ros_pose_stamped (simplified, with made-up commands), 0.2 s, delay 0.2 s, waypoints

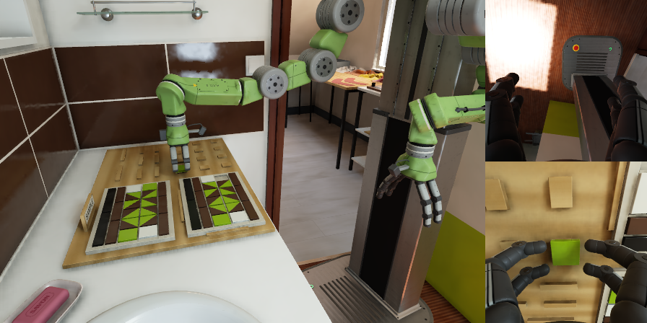R 620 -256 28, 0 0 -100, 18 98 0, 46, tips 18 -31 130, 18 31 130, -18 31 131, -18 -31 131. L 126 199 6, 0 0 -100, 0 -100 0, 126, tips 18 74 147, 18 -74 147, -18 -74 147, -18 74 147. Base. Camera 804 660 456, -37 -83 -41, -91 41 -2
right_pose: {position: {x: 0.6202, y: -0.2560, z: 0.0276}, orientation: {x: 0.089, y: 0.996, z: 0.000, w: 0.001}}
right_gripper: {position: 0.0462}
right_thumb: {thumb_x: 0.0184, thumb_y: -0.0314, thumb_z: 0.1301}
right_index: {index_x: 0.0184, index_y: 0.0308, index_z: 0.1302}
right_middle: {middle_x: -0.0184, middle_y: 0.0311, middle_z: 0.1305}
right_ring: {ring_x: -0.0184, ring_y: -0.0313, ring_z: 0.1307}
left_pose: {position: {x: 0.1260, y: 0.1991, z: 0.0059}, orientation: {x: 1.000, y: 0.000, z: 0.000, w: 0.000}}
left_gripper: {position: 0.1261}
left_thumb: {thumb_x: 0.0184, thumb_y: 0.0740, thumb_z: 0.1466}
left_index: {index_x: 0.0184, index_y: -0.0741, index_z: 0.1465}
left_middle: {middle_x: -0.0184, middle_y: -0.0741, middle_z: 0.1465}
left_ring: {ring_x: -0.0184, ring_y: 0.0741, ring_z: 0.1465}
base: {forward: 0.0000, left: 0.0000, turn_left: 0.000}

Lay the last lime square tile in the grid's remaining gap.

right_pose: {position: {x: 0.6202, y: -0.2562, z: 0.0207}, orientation: {x: 0.084, y: 0.996, z: 0.000, w: 0.000}}
right_gripper: {position: 0.0344}
right_thumb: {thumb_x: 0.0184, thumb_y: -0.0264, thumb_z: 0.1302}
right_index: {index_x: 0.0184, index_y: 0.0247, index_z: 0.1303}
right_middle: {middle_x: -0.0184, middle_y: 0.0234, middle_z: 0.1296}
right_ring: {ring_x: -0.0184, ring_y: -0.0235, ring_z: 0.1297}
left_pose: {position: {x: 0.1259, y: 0.1991, z: 0.0059}, orientation: {x: 1.000, y: 0.000, z: 0.000, w: 0.000}}
base: {forward: 0.0001, left: 0.0000, turn_left: 0.000}
